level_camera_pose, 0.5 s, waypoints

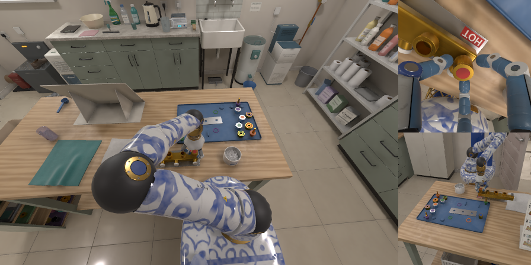R -21 645 345, 0 100 0, 99 0 13, 40, tips 0 -28 146, 24 14 146, -24 14 147. Base. Head -4 54. Camera 1587, 0 81 59, 100 0 0
R495661336500600500599500513040t500500500i500500500m500500500 B500500500 E500500

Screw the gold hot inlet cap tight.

R495661336500600500535500594040i500500501 E503498
